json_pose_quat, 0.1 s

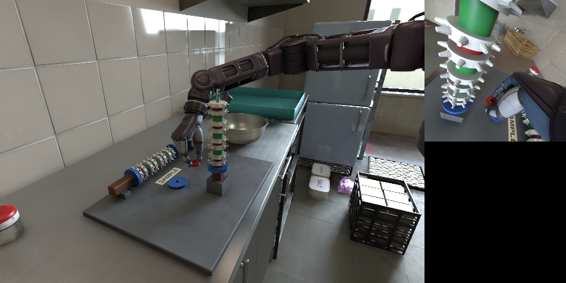R 538 -64 92, -23 7 -97, 31 95 0, 10, tips 13 24 104, 13 56 106, 5 37 55, -8 34 49, -18 34 44. Base. Camera 284 401 372, 37 -84 -40, -92 -40 -1
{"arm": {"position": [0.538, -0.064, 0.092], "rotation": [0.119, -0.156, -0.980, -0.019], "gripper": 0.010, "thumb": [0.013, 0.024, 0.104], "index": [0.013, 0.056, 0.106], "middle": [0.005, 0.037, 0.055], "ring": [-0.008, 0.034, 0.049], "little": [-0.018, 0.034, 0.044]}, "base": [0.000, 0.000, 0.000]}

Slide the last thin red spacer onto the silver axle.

{"arm": {"position": [0.542, -0.077, 0.117], "rotation": [0.118, -0.233, -0.965, -0.029], "gripper": 0.000, "thumb": [0.013, 0.031, 0.103], "index": [0.014, 0.048, 0.103], "middle": [0.005, 0.038, 0.055], "little": [-0.018, 0.034, 0.045]}}
